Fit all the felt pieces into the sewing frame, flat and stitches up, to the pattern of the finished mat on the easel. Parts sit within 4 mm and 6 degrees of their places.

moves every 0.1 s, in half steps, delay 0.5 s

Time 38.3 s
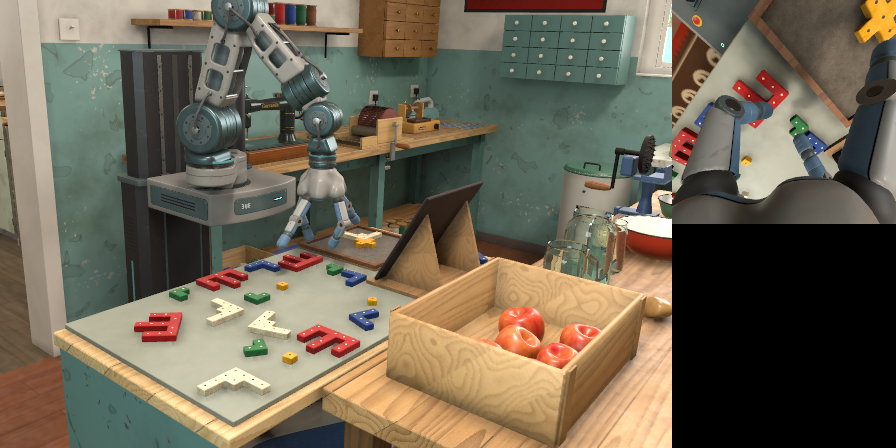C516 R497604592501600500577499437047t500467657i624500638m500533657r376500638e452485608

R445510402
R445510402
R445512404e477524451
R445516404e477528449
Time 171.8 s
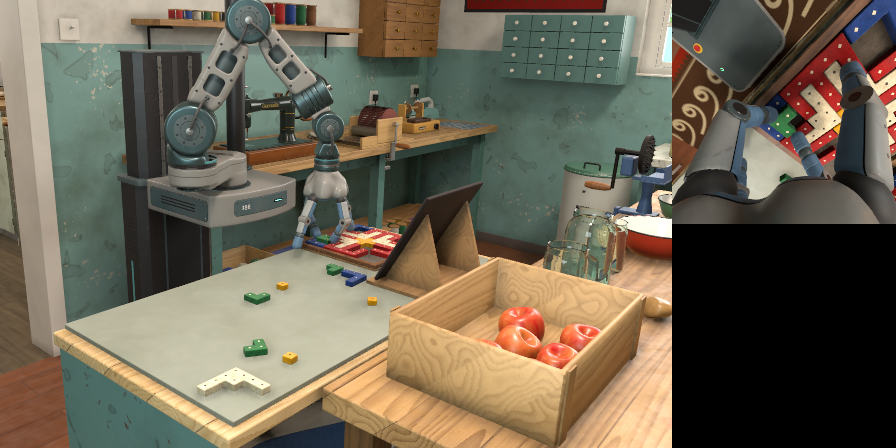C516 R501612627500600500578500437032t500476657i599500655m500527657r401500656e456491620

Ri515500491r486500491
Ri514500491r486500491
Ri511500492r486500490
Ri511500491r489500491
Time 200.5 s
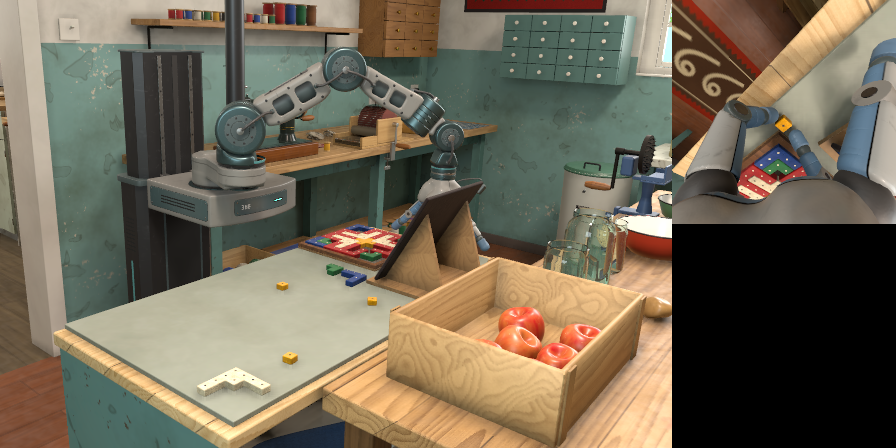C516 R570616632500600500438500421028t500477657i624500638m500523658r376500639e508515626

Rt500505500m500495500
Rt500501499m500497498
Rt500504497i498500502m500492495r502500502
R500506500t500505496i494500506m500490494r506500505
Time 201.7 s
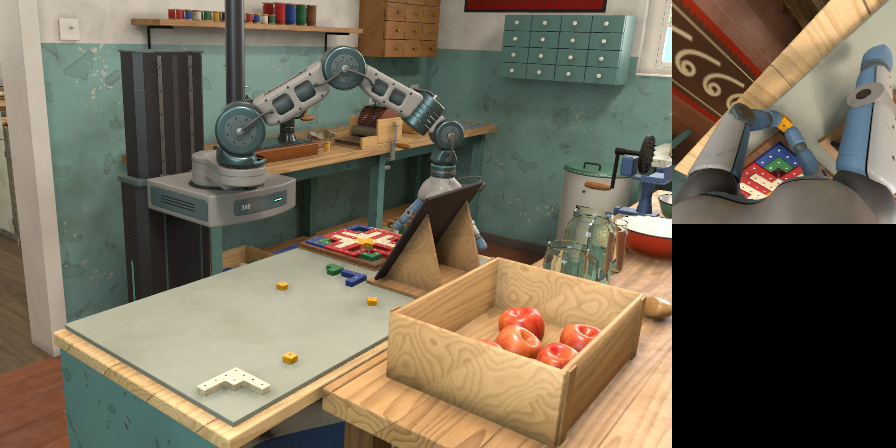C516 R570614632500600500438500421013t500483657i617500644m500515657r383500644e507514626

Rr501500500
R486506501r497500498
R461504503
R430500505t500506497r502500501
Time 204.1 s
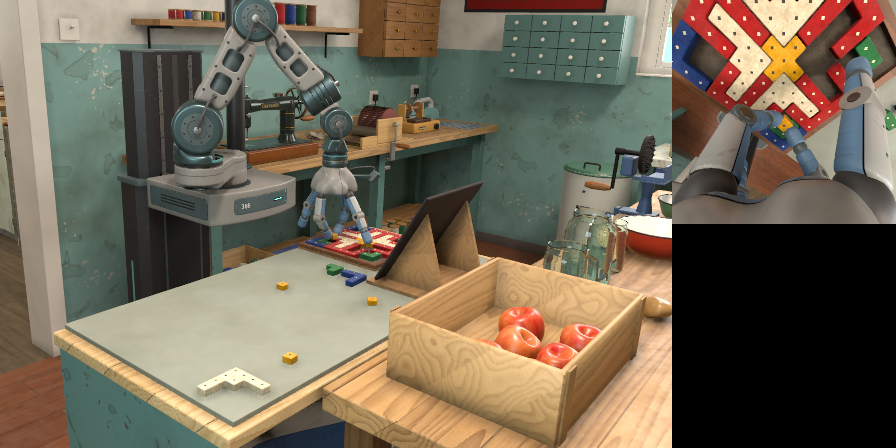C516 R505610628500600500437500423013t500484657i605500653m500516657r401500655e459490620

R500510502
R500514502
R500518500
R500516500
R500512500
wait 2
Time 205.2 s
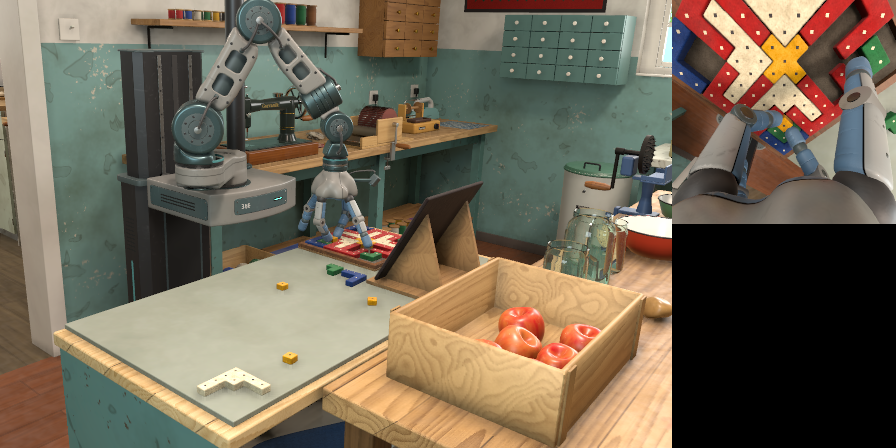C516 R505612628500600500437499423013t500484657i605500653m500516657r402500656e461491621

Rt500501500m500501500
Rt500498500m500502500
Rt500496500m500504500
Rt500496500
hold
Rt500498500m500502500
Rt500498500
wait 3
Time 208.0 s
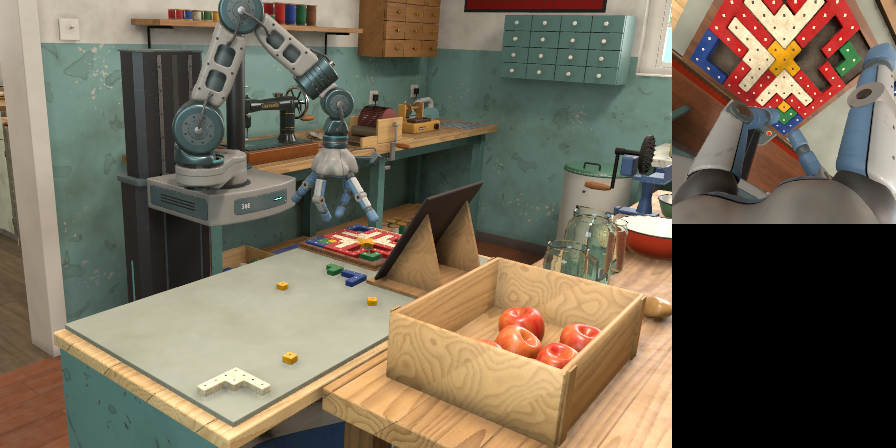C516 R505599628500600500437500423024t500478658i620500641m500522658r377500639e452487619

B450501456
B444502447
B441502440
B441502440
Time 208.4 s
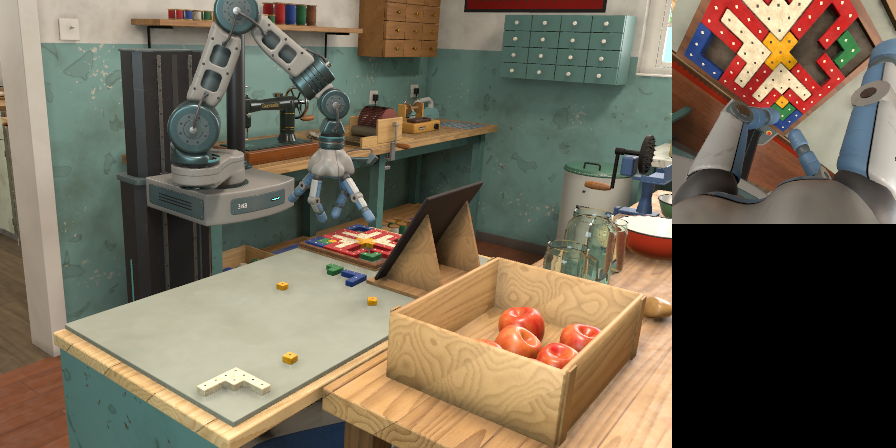C516 R501599626499600500433499426024t500478658i623500639m500522658r376500638e449487620

B445502444
B454501451
B465500463
B478500477
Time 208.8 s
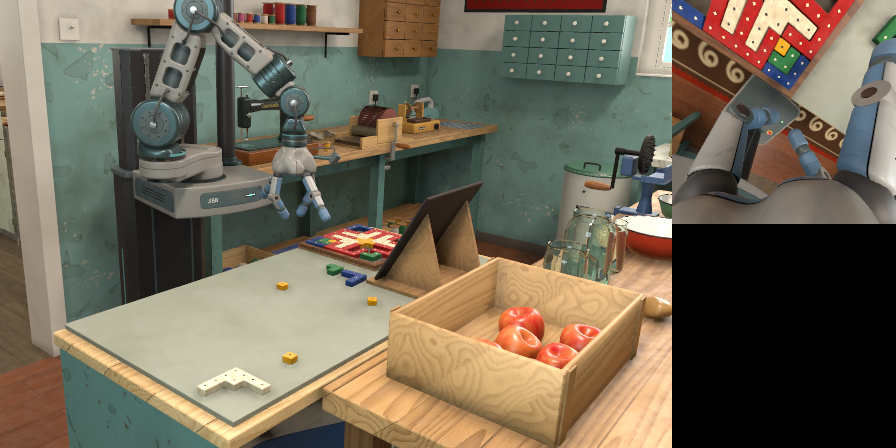C516 R477599630499600500422499438024t500478658i624500638m500522658r376500638e427487630

B492499490
R500502498 B499499490
R508504499 B501499479
B501499464
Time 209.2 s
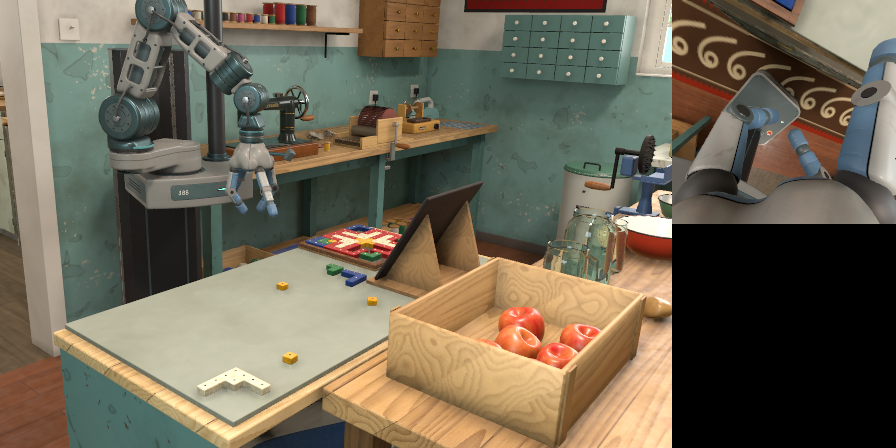C516 R454599639500600499413499451024t500479658i624500638m500522658r376500638e405487646

R497502495 B501499452
B500499442
B500500434
B501500426
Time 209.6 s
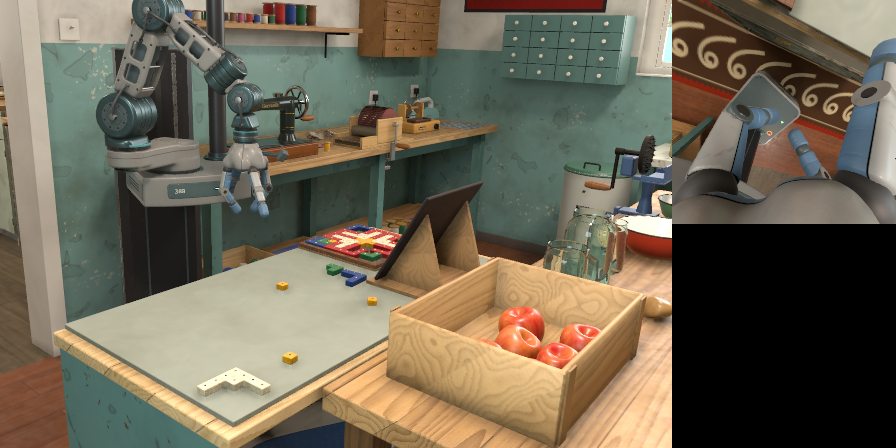C516 R451600639499600500411499454024t500478658i624500638m500522658r376500638e400487650

B501500425
B501499425
B501499426
B500499429
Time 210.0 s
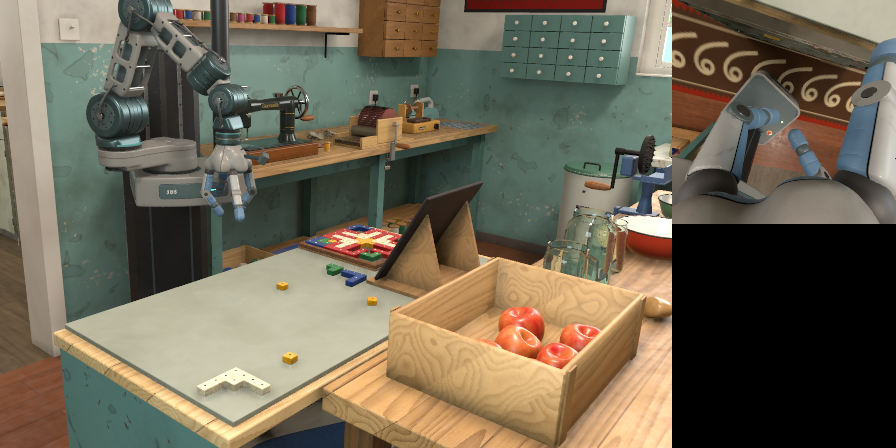C516 R440600629499600500405499468024t500479658i624500638m500522658r376500638e393487649

R507504497 B499499434
B499499441
B500499450
B500499462
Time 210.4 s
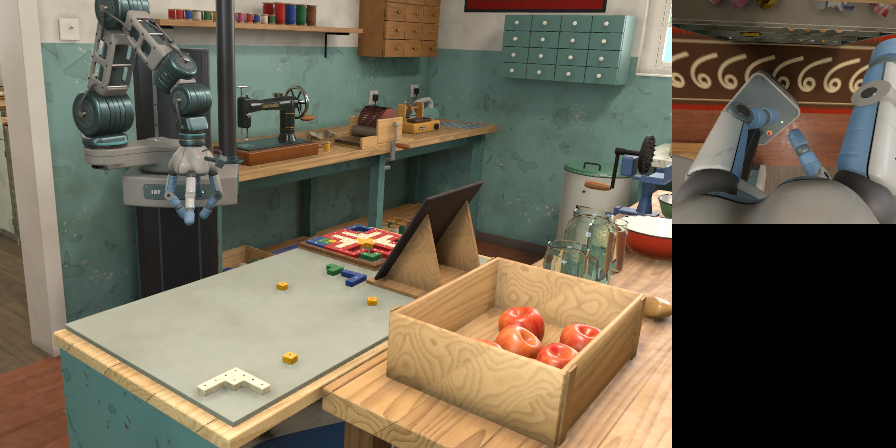C516 R421599620500600500400500490024t500479658i624500638m500522658r376500638e379487650

R505504497 B500499475
B500499488
B505499491
B518499480
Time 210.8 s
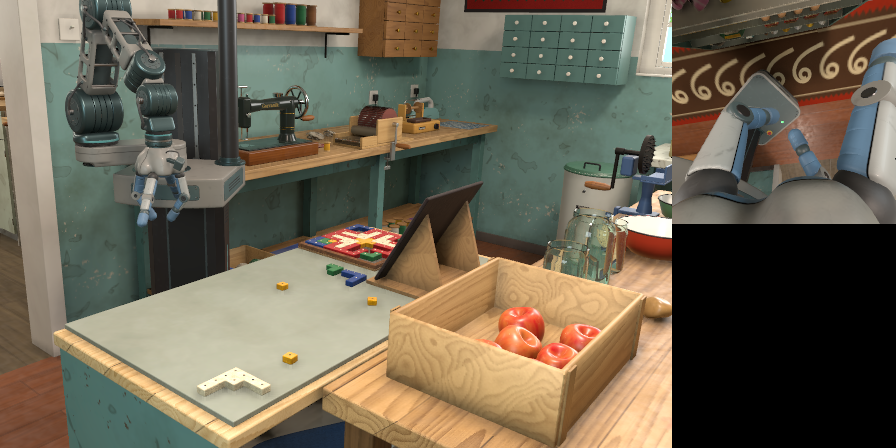C516 R404599615500600500400500509024t500479658i624500638m500522658r376500638e369487652

B534498464
B546498452
B552497447
B552497446
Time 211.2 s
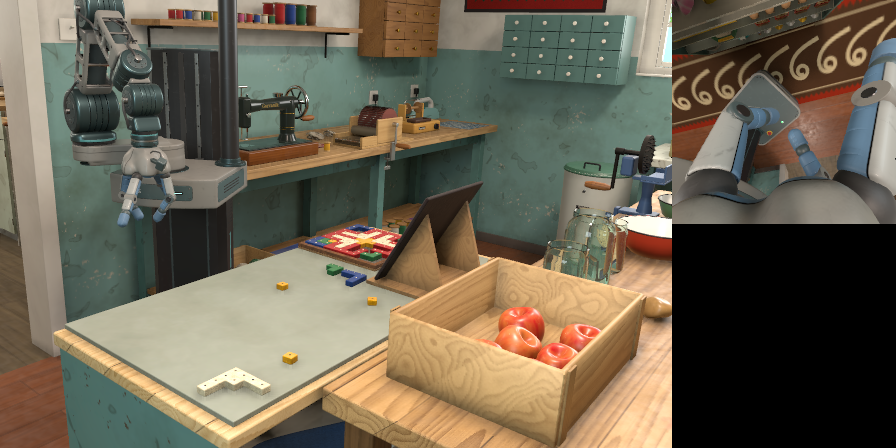C516 R398599614500600500401500516024t500478658i624500638m500522658r376500638e365487654

B546498452
B534499466
B518499481
B506500497
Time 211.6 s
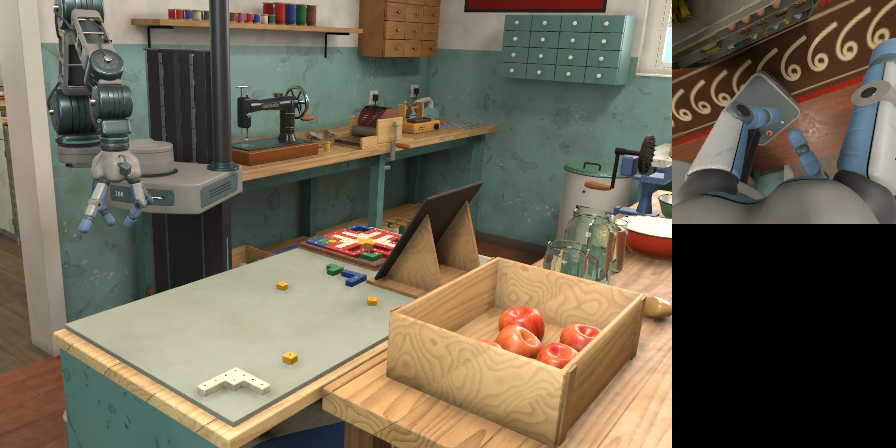C516 R383600598499600500404499528024t500478658i624500638m500522658r376500638e358488643

R506502499 B503500510
B504500519
B507500528
B510500537
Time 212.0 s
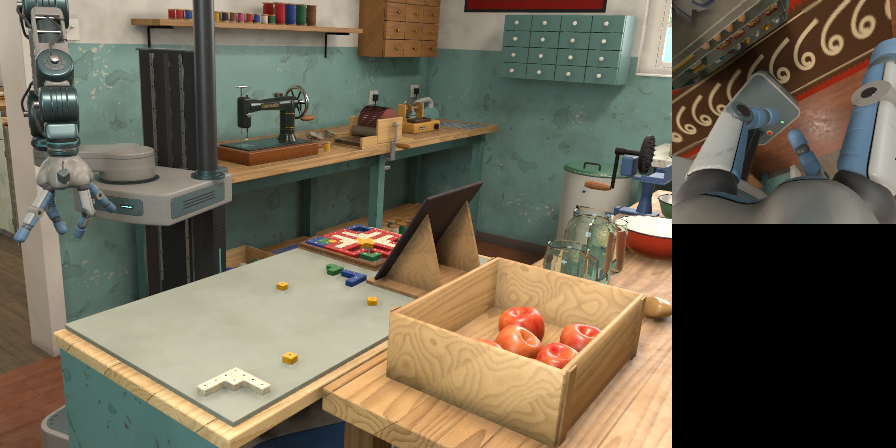C516 R364600582500600501409500541024t500479658i624500638m500522658r376500638e343487631

R505504493500498500500 B513500547
B515501557
B517501565
R508506491 B519501571
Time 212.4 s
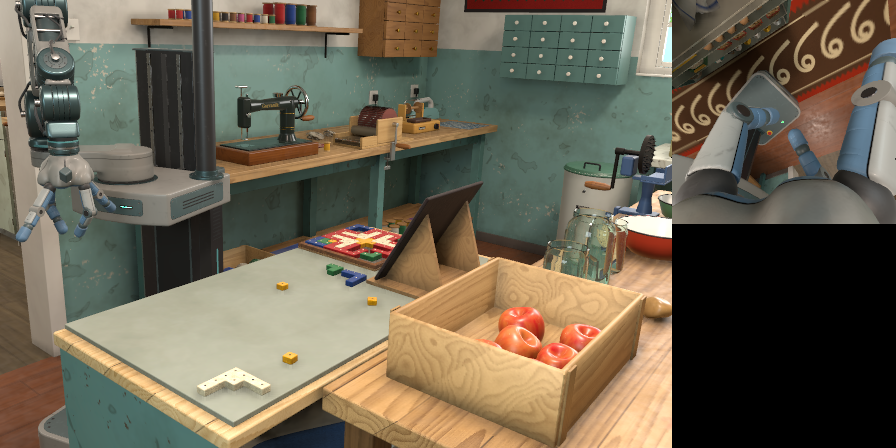C516 R367599581500600500407500537024t500478658i624500638m500522658r376500638e342487629

B520502575
B521502580
B522502582
B522502582
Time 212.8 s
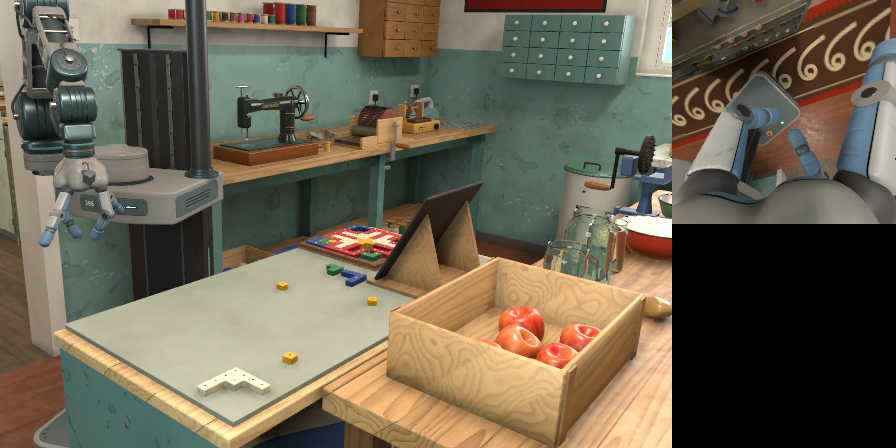C516 R379599575500600500403500523024t500479658i624500638m500522658r376500638e348488617

R495500503 B522502583
B522502582
B522502580
B521502576
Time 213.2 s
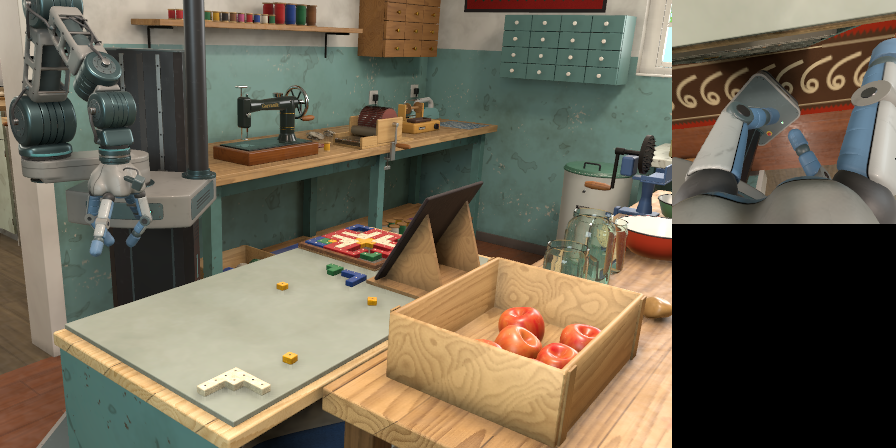C516 R399600568499600500400499501024t500479658i624500638m500522658r376500638e358487604

B520502571
B518502566
B516502559
B514501551
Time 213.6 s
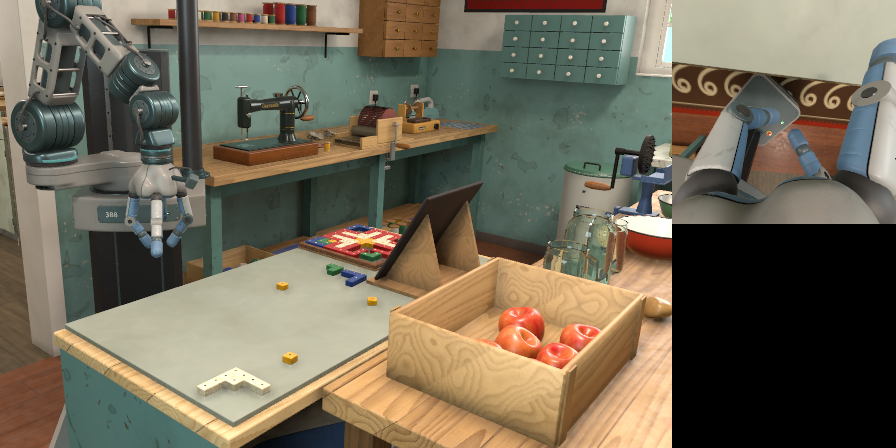C516 R420599568500600500403500476024t500479658i624500638m500522658r376500638e371487593

B512501542
R498504498 B510501533
B507501525
R498506500 B504501515
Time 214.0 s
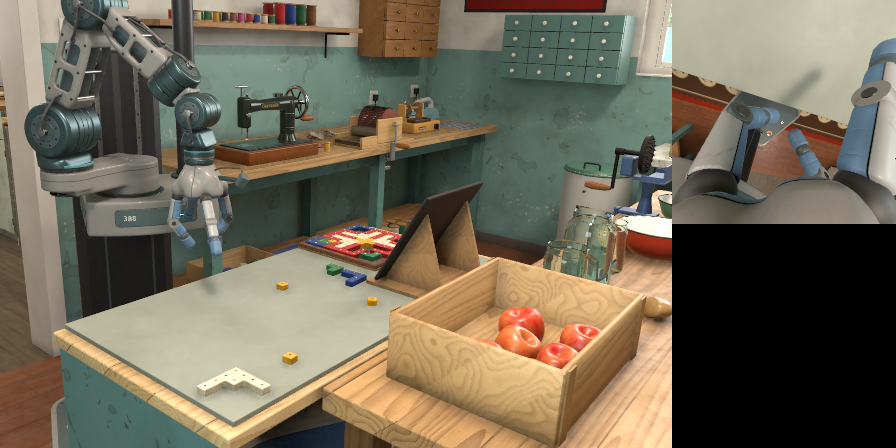C516 R440600571499600500410500456024t500478658i624500638m500522658r376500638e387487585

R496504499500502500500
R498506500
hold
hold
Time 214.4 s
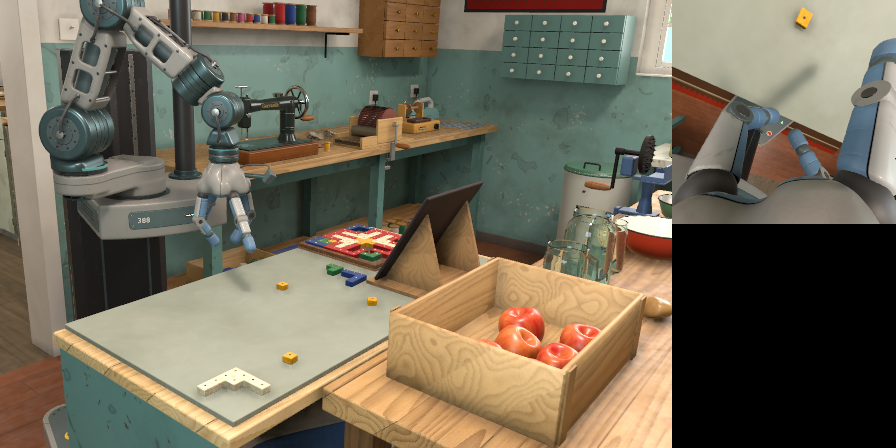C516 R450599574500600500416500446024t500478658i624500638m500522658r376500638e396487582

R500502500 B501500505
B504500518
B508500536
B511501551
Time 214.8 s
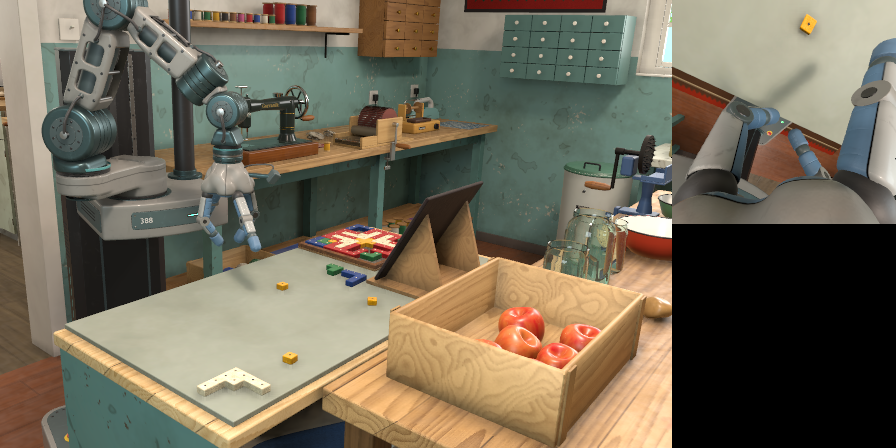C516 R451599575500600500417500445024t500478658i624500638m500522658r376500638e398487582

R502506500 B513501559
R502506502 B514501561
B513501556
B511500547
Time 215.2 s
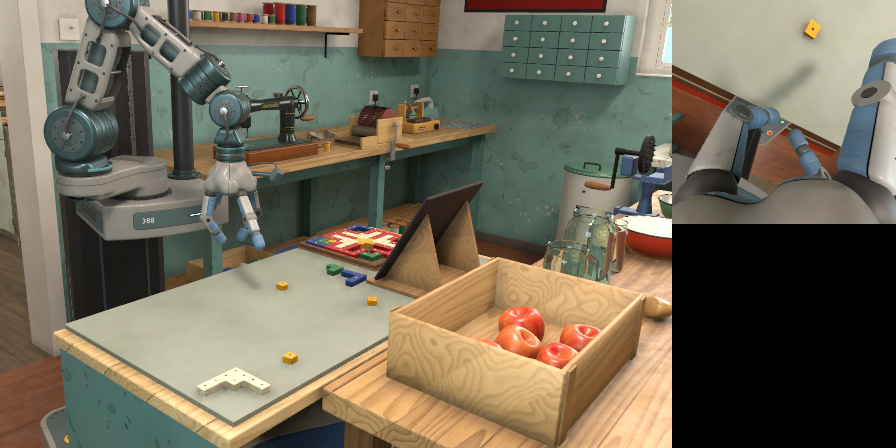C516 R453598576500600500419500442024t500479658i624500638m500522658r376500638e399487581

B508500532
B504500515
R498506498
hold
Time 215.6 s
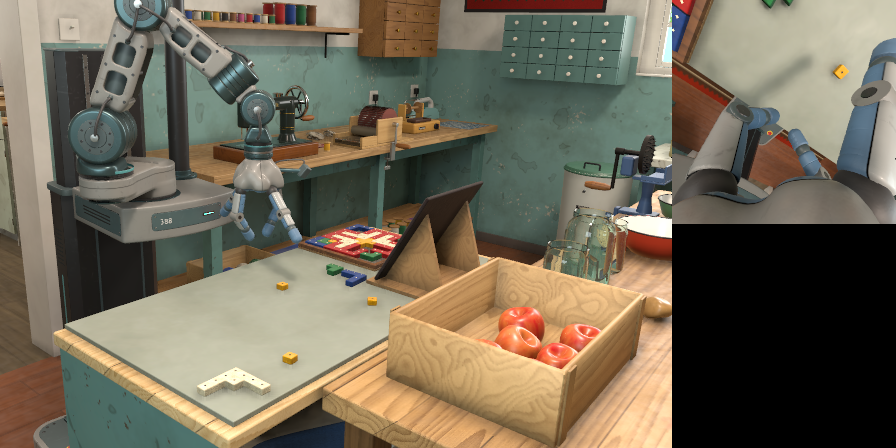C516 R467599586500600500430500428024t500478658i624500638m500522658r376500638e411487581

hold
hold
hold
R499496473t500496500m500504500
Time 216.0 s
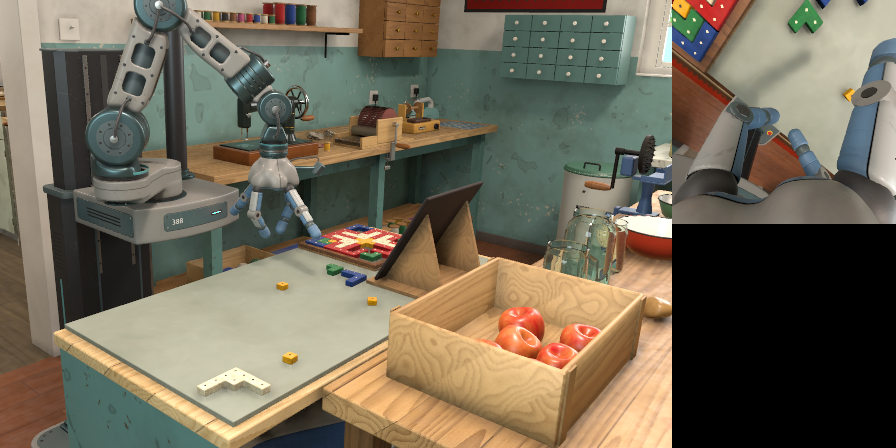C516 R472599591499600500436499423024t500478658i624500638m500522658r376500638e419487582

R496492442t500484500m500516500
R494492411t500473500m500527500
R495496395t500474500m500526500
R495502387m500518499
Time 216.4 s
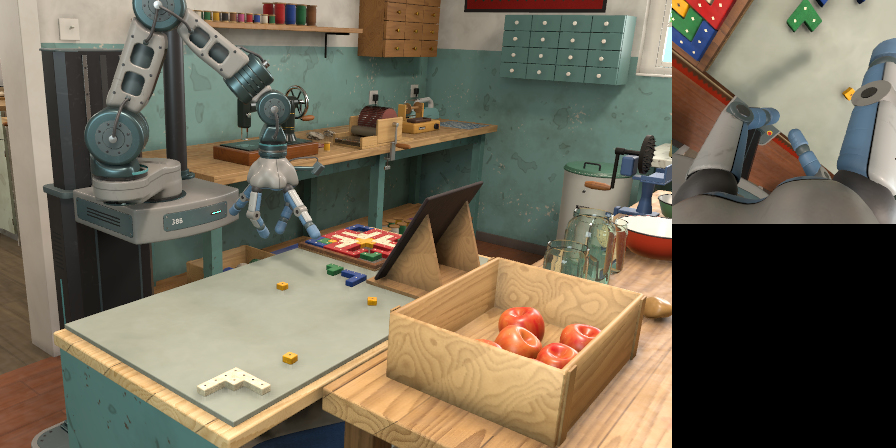C516 R472599590500600500436500423024t500478658i624500638m500522658r376500638e419487581

R493506385
R493508385
R495512385
R495514385
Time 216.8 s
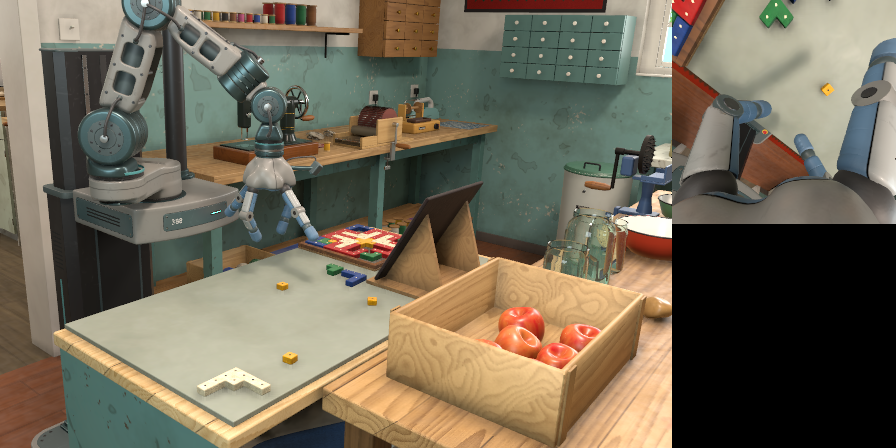C516 R471596577500600500436500423061t500459658i624500638m500539658r376500638e416486578

R495514385
R495514387
R493516387
R493516385e510532447
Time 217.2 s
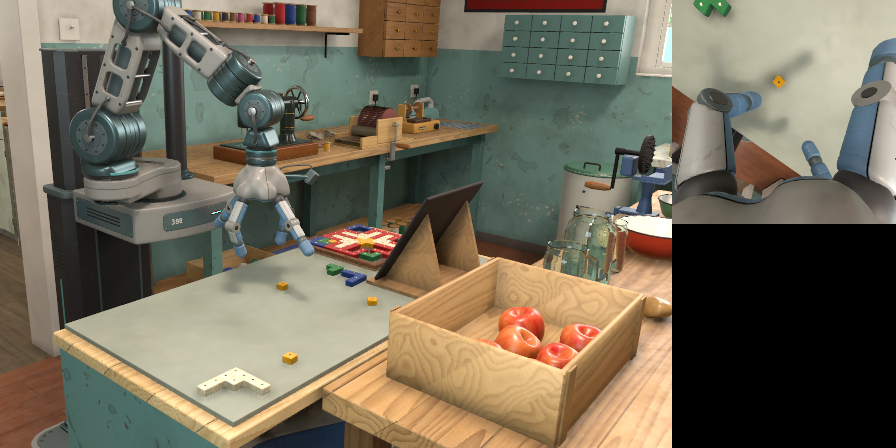C516 R470596553500600501436500423085t500448658i624500638m500552657r376500638e415487571

R495516385
R495518387
R497518387
R495520387
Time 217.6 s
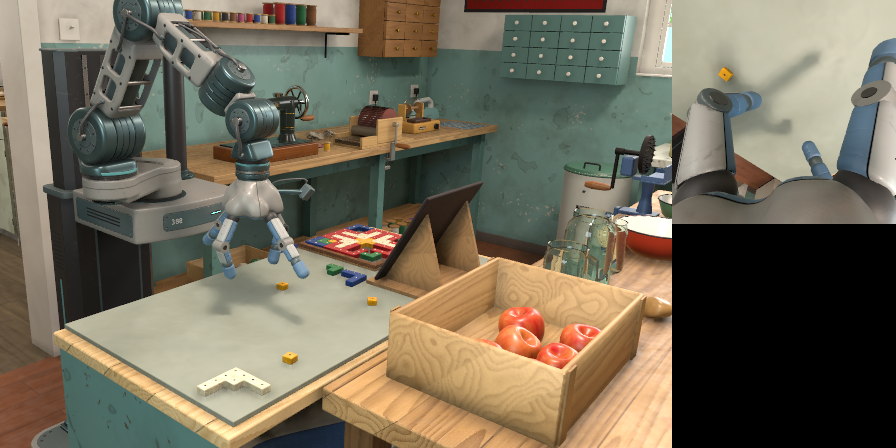C516 R469598529499600501436500423085t500448658i624500638m500552657r376500638e419491562

R495522387
R495526387
R498528392
R498530402
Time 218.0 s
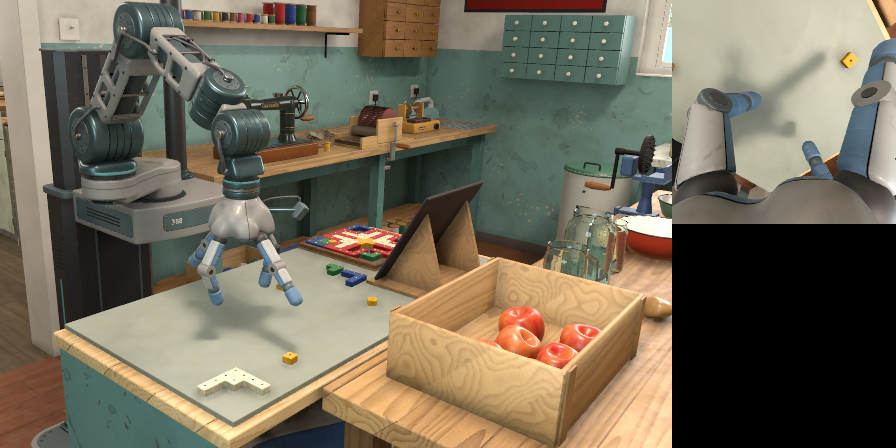C516 R467600505499600501436500423085t500448658i624500638m500552657r376500638e422499549

R499530416
R499528439
R501522460
R502514480
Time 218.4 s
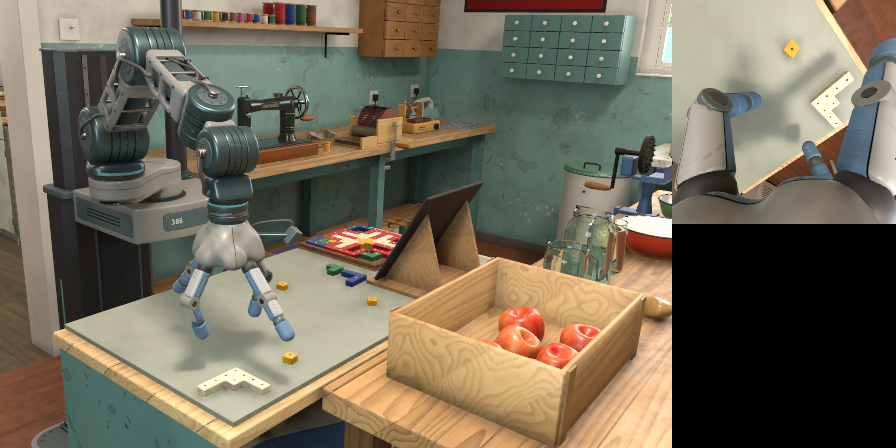C516 R465604482499600501436500423085t500448658i624500638m500552657r376500638e426509536

hold
hold
hold
hold
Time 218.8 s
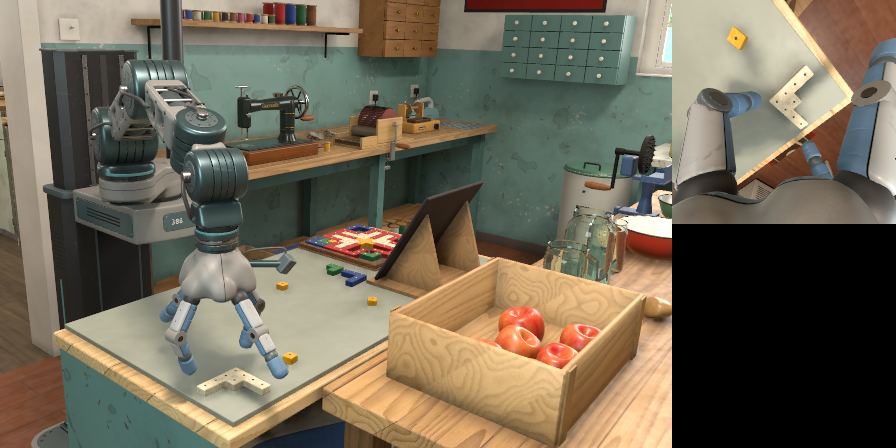C516 R465609466500600501436500423085t500448658i624500638m500552657r376500638e430521525

hold
R506516501
R512526500
R510534500e505524495
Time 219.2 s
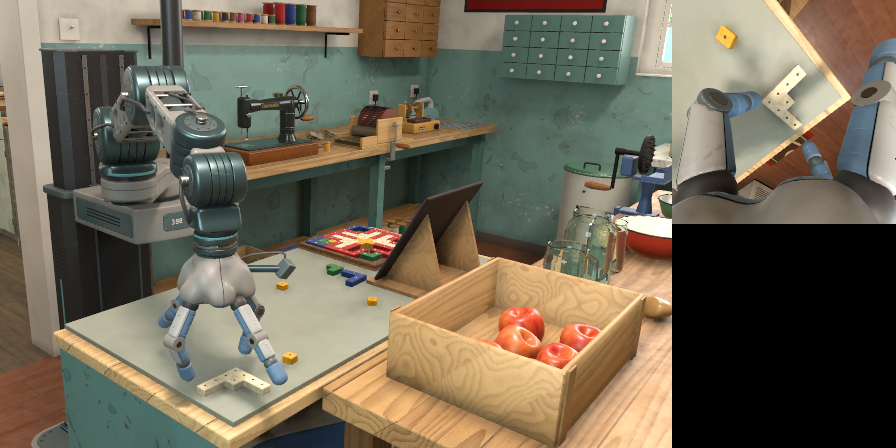C516 R465609464500600500436500423085t500448658i624500638m500552657r376500638e431524524

R504534499
R498528500
R498518500
R500512500
R500508500
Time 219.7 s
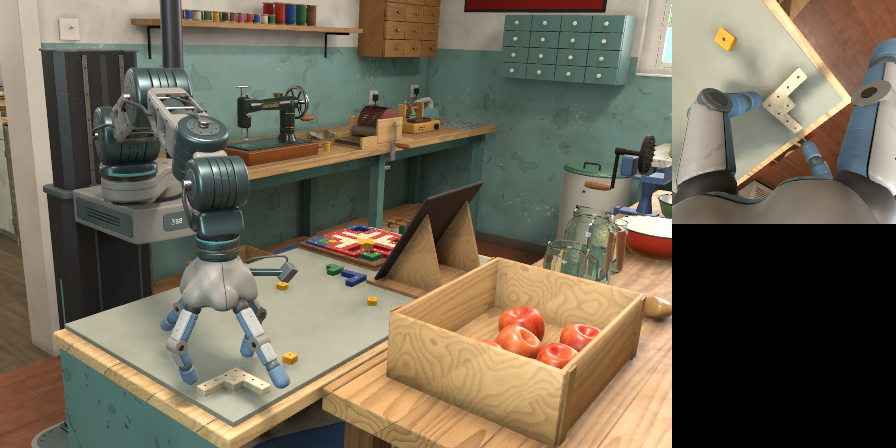C516 R466611465500600500436500423085t500448658i624500638m500552657r376500638e432525524

hold
Rt500505500m500495500
hold
Rt500506499m500495500
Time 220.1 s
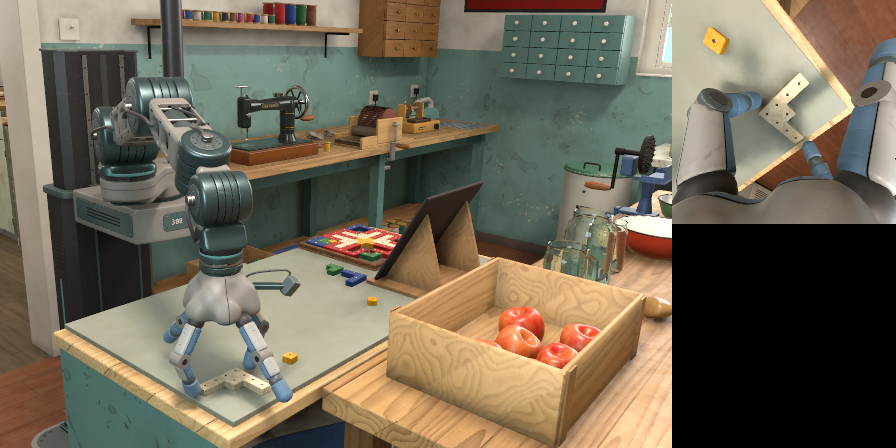C516 R466616464500600500436500423085t500448658i624500638m500552657r376500638e432528523

Rt500506500m500495500
Rt500505500m500495500
Rt500505500m500495500
Rt500502499m500497499
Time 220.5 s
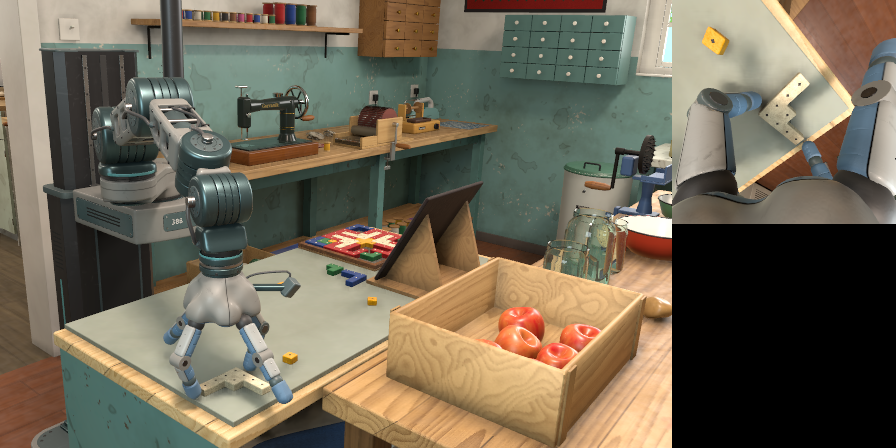C516 R466616464500600500436500423084t500448658i624500638m500552657r376500638e432528523

Rt500505498i498500502m500492498r503500502
R500504500t500506498i493500506m500490497r507500506
R500496500m500489498
R500486500i493500506m500490498r507500505
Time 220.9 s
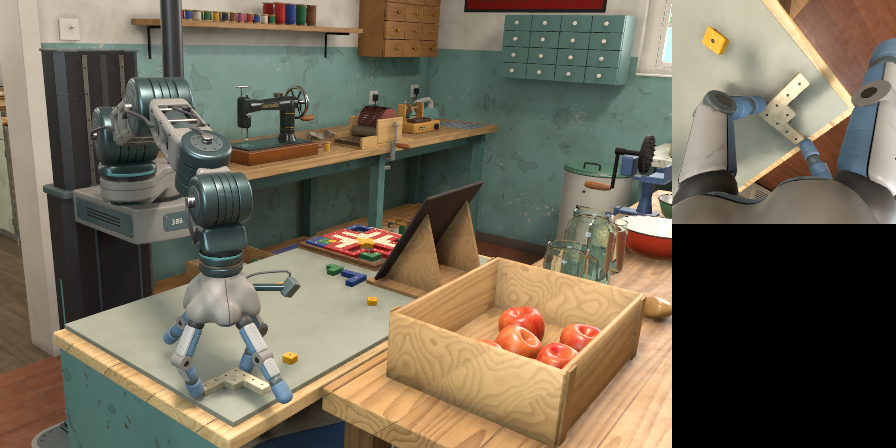C516 R466616464500600500436500423071t500456658i624500638m500546658r376500638e432528523

R500474500i493500505r507500505
R500466500i493500505r507500505
R500476500i493500505r507500505
Ri493500505r507500505
Ri493500505r507500504
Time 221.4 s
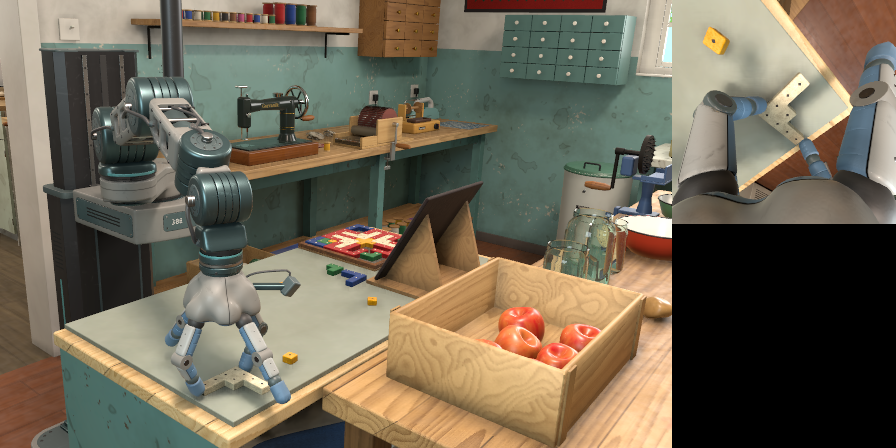C516 R466615464500600500436500423070t500456657i619500642m500545657r381500642e432528523

Ri495500503r507500504
Ri499500501r507500504
R503504515i503500498r507500504
R511504541
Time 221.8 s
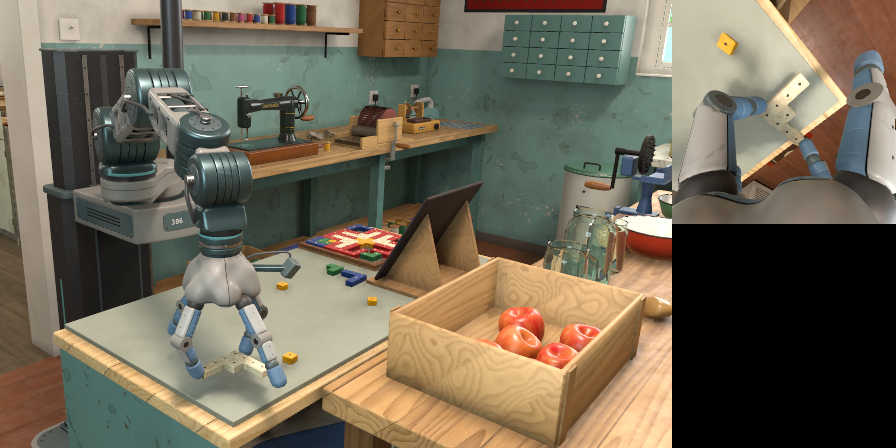C516 R466609464500600500436500423070t500456657i611500648m500545657r389500648e431525524

R519504571
R525504594
R529504609
R530504613e498454557
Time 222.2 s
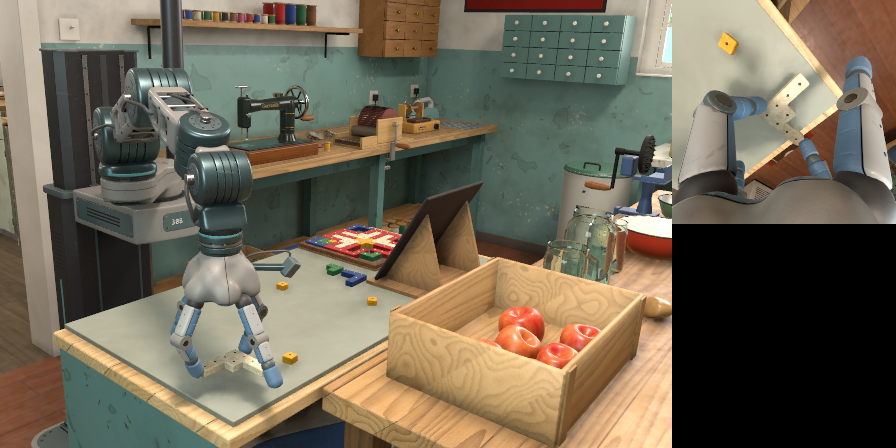C516 R466609464500600500436500423070t500456657i606500653m500545657r397500653e431525524

R530502611e498464555
R530502611
R530502611
R532502610
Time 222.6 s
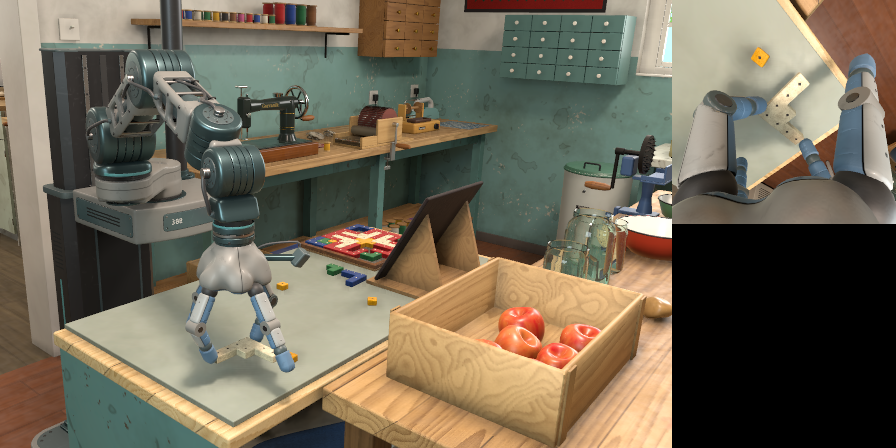C516 R470608477500600499436499423070t500456657i608500651m500545657r402500656e431516531

R530500609
R532500610
R532500612
R532500610
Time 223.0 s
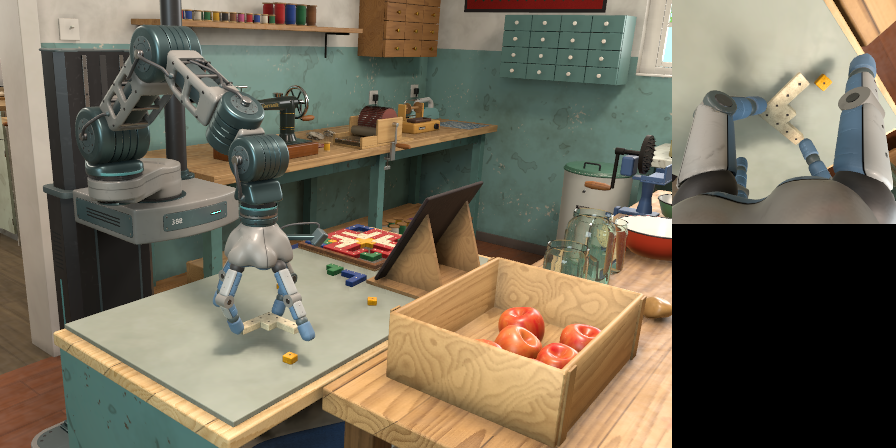C516 R476608501500600499436499423070t500456657i609500651m500545657r402500656e431507543

R530500611e509486549
R530500611e512492547
R528500611e516492546
R530500611e516492546
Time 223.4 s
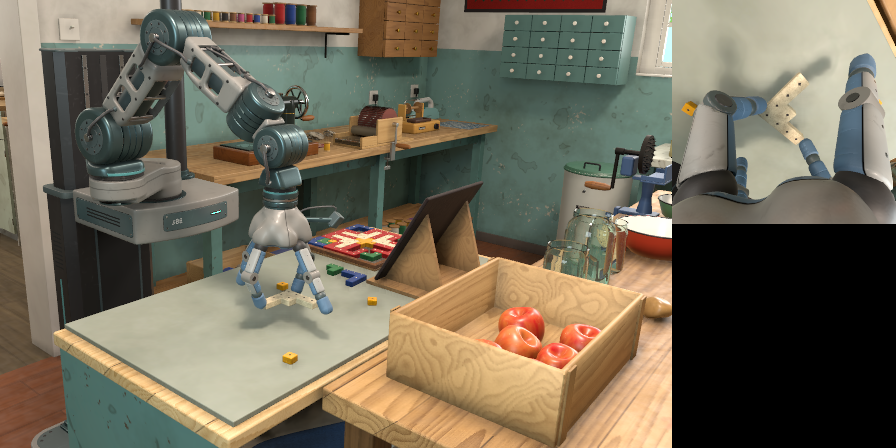C516 R483607524500600499436499423070t500456657i609500651m500545657r402500656e433500554

R532502612
R532504610
R537506609
R541508607
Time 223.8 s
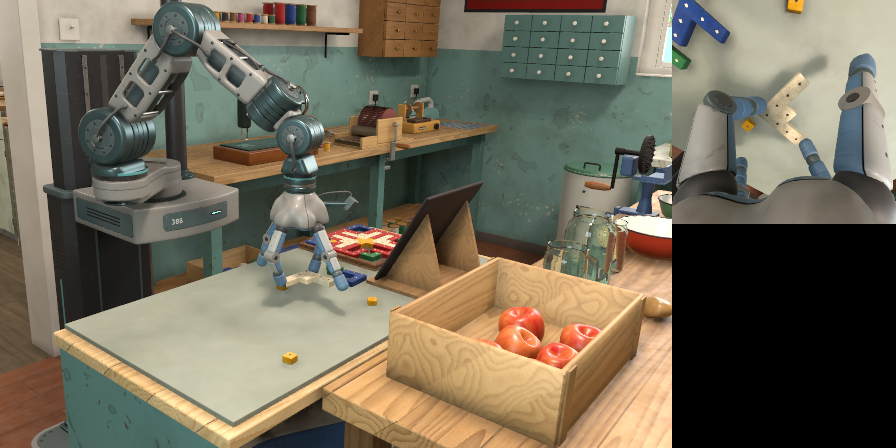C516 R490606547500600499436499423070t500456657i609500651m500545657r402500656e436497565

R545512606
R550514603
R555516600
R559518598
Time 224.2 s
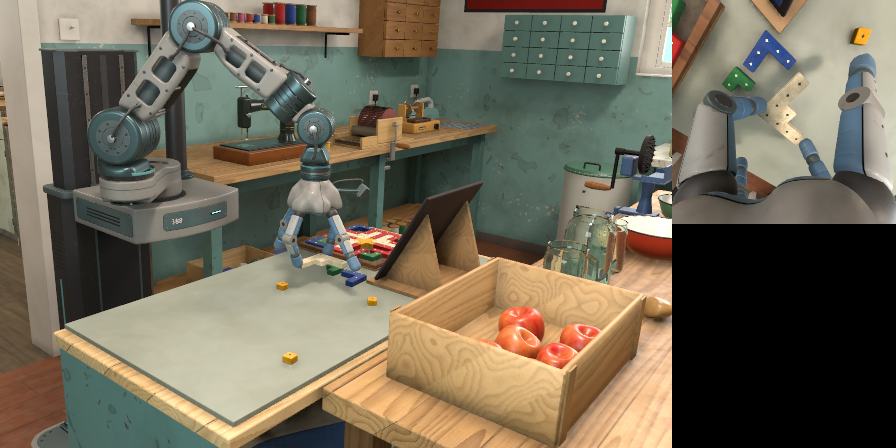C516 R496605570500600499436499423070t500456657i609500651m500545657r402500656e440496575

R558520592e552534546
R554520579e549532544
R542518561e542524536
R533514543e526518523
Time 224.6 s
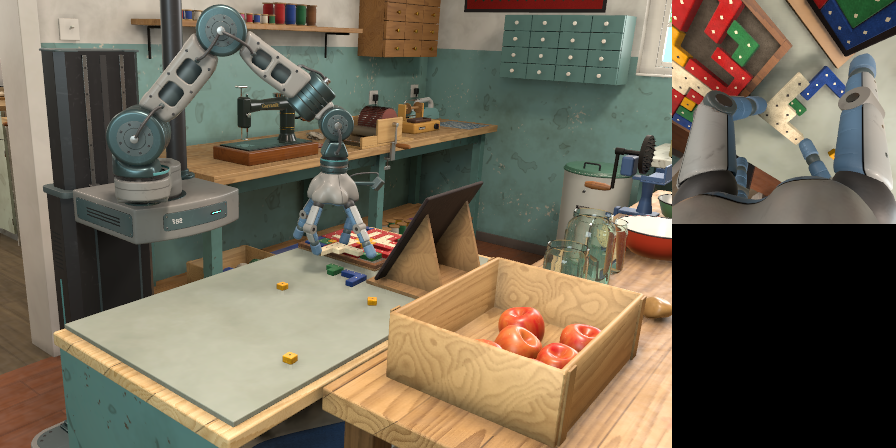C516 R506606592499600500436499423070t500456657i609500651m500545657r402500656e450498584

R520510524
hold
hold
hold
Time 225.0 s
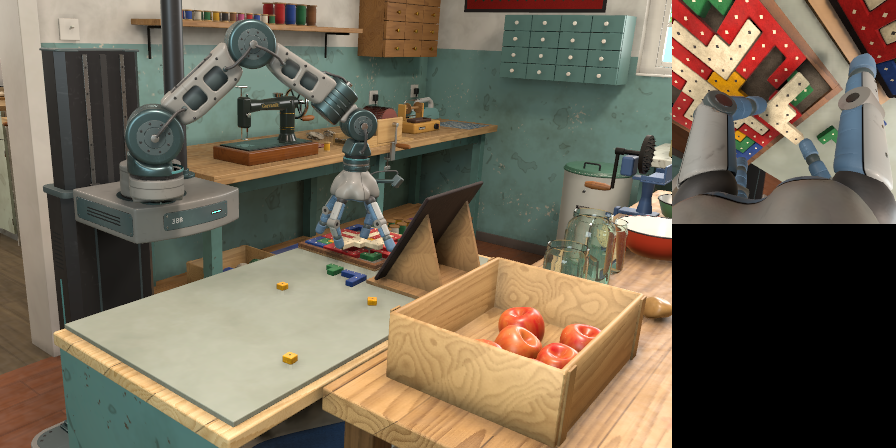C516 R518609611499600499436499423070t500456657i609500651m500545657r402500656e461504594

R498504500
hold
hold
R500506500
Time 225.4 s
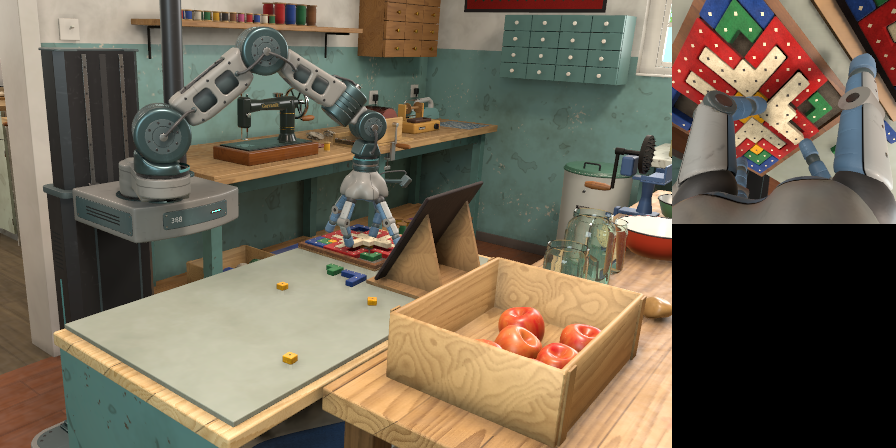C516 R523610617499600500436499423070t500456657i609500651m500545657r402500656e466506598

hold
hold
hold
R500508498
R500512498
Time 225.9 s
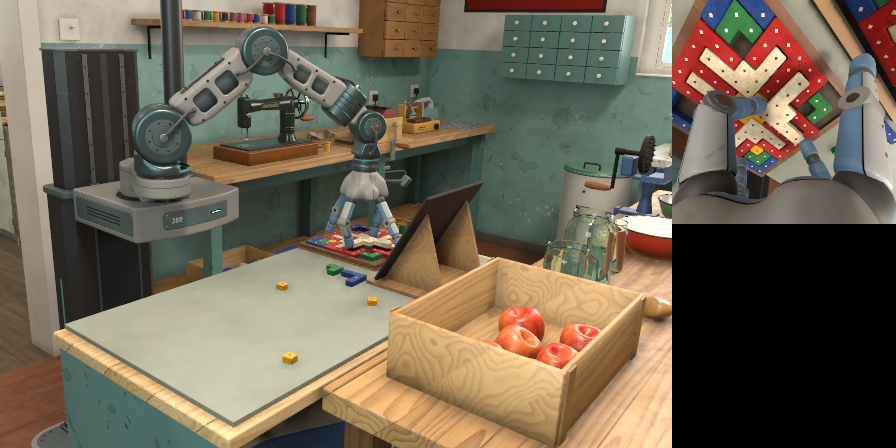C516 R522610617500600500436500423070t500456657i609500651m500545657r402500656e465506598

R500516498500498500500
R498518500
R500514500
R500510500
R500508500
hold
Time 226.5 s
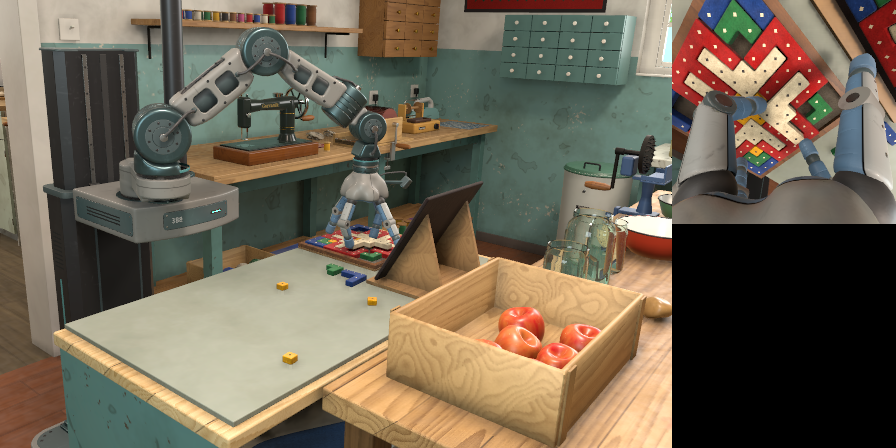C516 R523611617500600500436500423070t500456657i609500651m500545657r402500656e466507598

hold
hold
hold
Rt500503500m500495499
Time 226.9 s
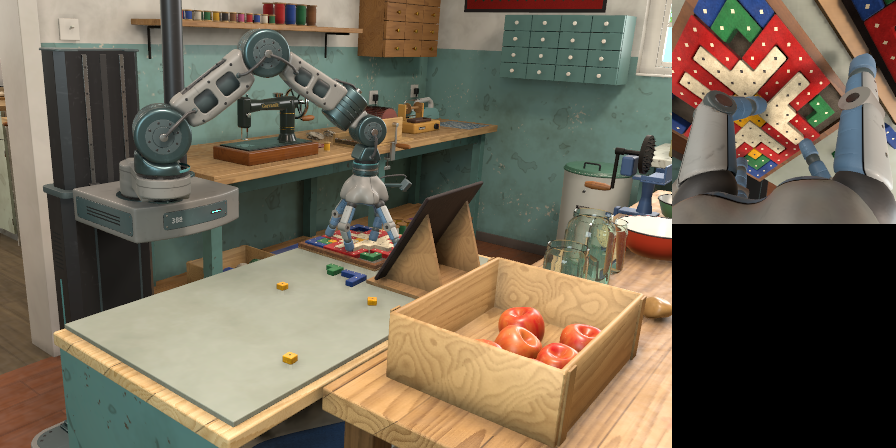C516 R523612617500600500437500422070t500456657i609500651m500545657r402500656e466507598

Rt500501500m500501500
Rt500498500m500502500
Rt500496500m500504500
Rt500495500
hold
Rm500501500
hold
Rt500499500
